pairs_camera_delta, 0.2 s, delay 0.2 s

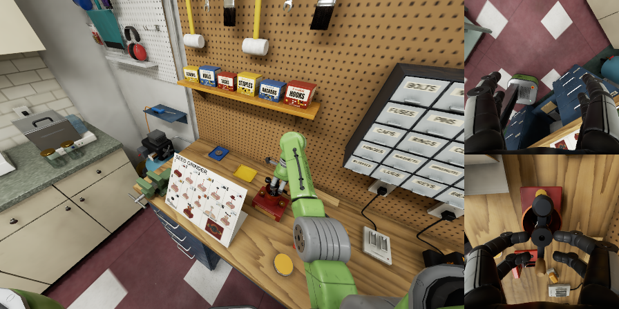R 219 147 731, 0 74 67, 57 -55 61, 33, tips 18 -24 130, 18 25 130, -18 25 130, -18 -25 130. L -672 378 384, 0 75 66, -19 -65 73, 126, tips 18 74 147, 18 -74 147, -18 -74 147, -18 74 147. Base. Head -2 42. Camera 789, 0 -75 -66

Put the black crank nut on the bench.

R: position x=+2 y=+1 z=+1 rotation rx=+0.0 ry=-0.1 rz=+0.1 grip=+1 thumb thumb_x=+0 thumb_y=+0 thumb_z=+0 index index_x=+0 index_y=+0 index_z=+0 middle middle_x=+0 middle_y=+0 middle_z=+0 ring ring_x=+0 ring_y=+1 ring_z=+0 | L: position x=+1 y=-1 z=+0 rotation rx=+0.0 ry=-0.1 rz=+0.1
